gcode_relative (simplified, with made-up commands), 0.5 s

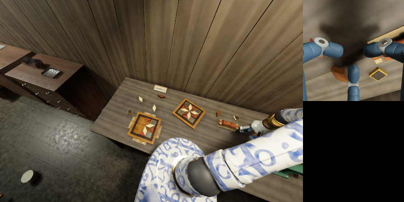R 415 -344 889, -1 0 -100, 85 53 -1, 31, tips 0 -24 132, 20 11 132, -20 12 132. Base. Camera 7 175 1583, 52 19 -83, 34 -94 0

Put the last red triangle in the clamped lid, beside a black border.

G91 G1 X-6.0 Y-92.7 Z-45.3 A-0.1 B0.0 C-4.8 S30.9
